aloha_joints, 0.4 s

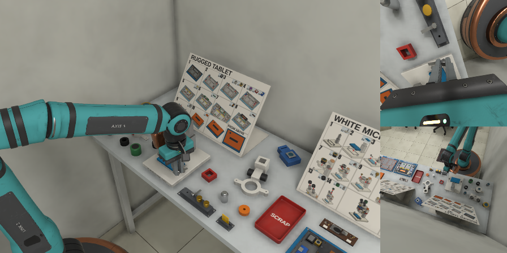R joints 9 -12 124 0 68 -95, 505 -67 87, 0 0 -100, -100 7 0, 11. Base. Camera 28 -745 934, 49 61 -62, 77 -64 -3
[0.161, -0.218, 2.161, 0.001, 1.194, -1.662, 0.10, 0.000, 0.000, 0.000]

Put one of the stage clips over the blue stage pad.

[-0.031, -0.218, 2.147, 0.008, 1.209, -1.160, 0.08, 0.000, 0.000, 0.000]
